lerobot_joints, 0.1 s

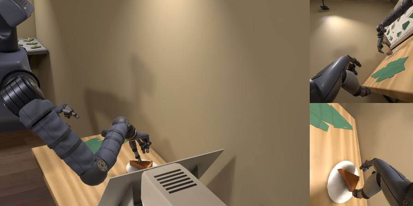R joints 37 26 -59 98 17 -62 4, 562 -67 74, 31 -27 -91, 65 76 0, 67, tips 15 6 125, 23 88 126, 6 88 125, -10 40 66, -22 39 60. L joints -25 78 -44 100 -131 -62 170, 335 330 86, 70 -41 -58, -41 43 -80, 49, tips 15 -3 124, 15 -91 126, 6 -43 74, -9 -40 66, -21 -39 60. Torso joints 836. Camera 0 -1330 926, 40 83 -39, 91 -41 6
{"right_j1.pos": 36.7, "right_j2.pos": 25.6, "right_j3.pos": -59.0, "right_j4.pos": 98.2, "right_j5.pos": 17.3, "right_j6.pos": -62.1, "right_j7.pos": 4.2, "right_grip.pos": 70, "right_thumb_x.pos": 15.0, "right_thumb_y.pos": 5.7, "right_thumb_z.pos": 124.6, "right_index_x.pos": 23.5, "right_index_y.pos": 87.8, "right_index_z.pos": 125.6, "right_middle_x.pos": 6.1, "right_middle_y.pos": 88.4, "right_middle_z.pos": 125.4, "right_ring_x.pos": -9.7, "right_ring_y.pos": 39.7, "right_ring_z.pos": 66.1, "right_little_x.pos": -21.5, "right_little_y.pos": 38.8, "right_little_z.pos": 59.9, "left_j1.pos": -24.9, "left_j2.pos": 77.9, "left_j3.pos": -44.2, "left_j4.pos": 99.9, "left_j5.pos": -130.9, "left_j6.pos": -62.1, "left_j7.pos": 169.9, "left_grip.pos": 51, "left_thumb_x.pos": 15.3, "left_thumb_y.pos": -3.1, "left_thumb_z.pos": 124.4, "left_index_x.pos": 15.0, "left_index_y.pos": -90.7, "left_index_z.pos": 125.5, "left_middle_x.pos": 6.2, "left_middle_y.pos": -43.4, "left_middle_z.pos": 74.4, "left_ring_x.pos": -9.5, "left_ring_y.pos": -39.9, "left_ring_z.pos": 65.6, "left_little_x.pos": -21.4, "left_little_y.pos": -38.9, "left_little_z.pos": 59.7, "t1.pos": 836.1}

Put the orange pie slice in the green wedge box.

{"right_j1.pos": 36.3, "right_j2.pos": 25.6, "right_j3.pos": -59.0, "right_j4.pos": 97.6, "right_j5.pos": 16.9, "right_j6.pos": -61.4, "right_j7.pos": 4.1, "right_grip.pos": 70, "right_thumb_x.pos": 15.1, "right_thumb_y.pos": 5.5, "right_thumb_z.pos": 124.6, "right_index_x.pos": 23.5, "right_index_y.pos": 88.0, "right_index_z.pos": 125.6, "right_middle_x.pos": 6.2, "right_middle_y.pos": 87.7, "right_middle_z.pos": 125.5, "right_ring_x.pos": -9.8, "right_ring_y.pos": 39.8, "right_ring_z.pos": 66.2, "right_little_x.pos": -21.4, "right_little_y.pos": 38.8, "right_little_z.pos": 59.9, "left_j1.pos": -24.9, "left_j2.pos": 78.0, "left_j3.pos": -44.1, "left_j4.pos": 100.0, "left_j5.pos": -130.9, "left_j6.pos": -62.1, "left_j7.pos": 169.9, "left_grip.pos": 51, "left_thumb_x.pos": 15.2, "left_thumb_y.pos": -3.4, "left_thumb_z.pos": 124.4, "left_index_x.pos": 14.8, "left_index_y.pos": -90.7, "left_index_z.pos": 125.9, "left_middle_x.pos": 6.2, "left_middle_y.pos": -43.5, "left_middle_z.pos": 74.5, "left_ring_x.pos": -9.5, "left_ring_y.pos": -40.0, "left_ring_z.pos": 65.3, "left_little_x.pos": -21.3, "left_little_y.pos": -38.9, "left_little_z.pos": 59.8, "t1.pos": 836.0}
